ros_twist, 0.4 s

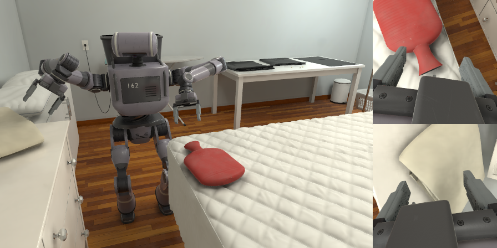R 524 -459 1077, 16 -65 -74, 19 -72 67, 94. L 581 143 965, 68 -17 -71, -42 -89 -20, 94. Camera 1703 -198 1418, -89 27 -38, 29 96 -1

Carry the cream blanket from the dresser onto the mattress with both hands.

right_twist: {linear: {x: -0.012, y: -0.004, z: -0.155}, angular: {x: -0.01, y: -0.01, z: 0.20}}
right_gripper: {position: 0.094}
left_twist: {linear: {x: 0.000, y: 0.000, z: 0.000}, angular: {x: 0.00, y: 0.00, z: 0.00}}
left_gripper: {position: 0.094}
